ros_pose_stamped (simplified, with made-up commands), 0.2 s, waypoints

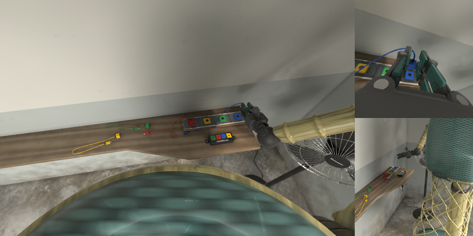R 666 -354 186, 94 7 -33, 8 -100 2, 21. Head 1 55. Camera 123 0 848, 58 1 -81, 2 -100 0
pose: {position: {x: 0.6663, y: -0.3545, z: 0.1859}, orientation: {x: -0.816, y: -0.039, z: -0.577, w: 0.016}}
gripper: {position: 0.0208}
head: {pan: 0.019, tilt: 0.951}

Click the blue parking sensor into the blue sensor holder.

pose: {position: {x: 0.6867, y: -0.3573, z: 0.1518}, orientation: {x: -0.800, y: 0.006, z: -0.600, w: -0.008}}
gripper: {position: 0.0000}
head: {pan: 0.022, tilt: 0.950}
